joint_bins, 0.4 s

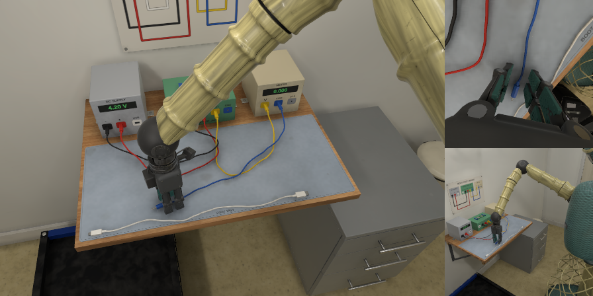R joints 118 27 31 106 -71 -42 -14, 712 -183 18, 0 0 -100, -94 33 0, 33. Torso joints 679. Camera 289 66 755, 46 -48 -75, -71 -70 1

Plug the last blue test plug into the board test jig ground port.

128 128 128 128 128 128 126 53 128
